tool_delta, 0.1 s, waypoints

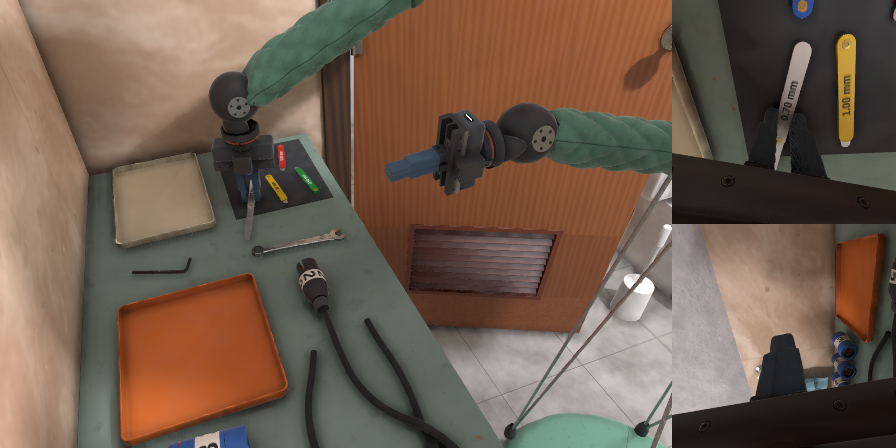R 73 392 586, -94 7 -33, 3 99 11, 0. L -185 595 817, 0 100 0, 100 0 6, 13. Camera 612, -2 64 77, 100 3 0

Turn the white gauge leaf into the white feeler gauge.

R500500500 L500500500500500500496
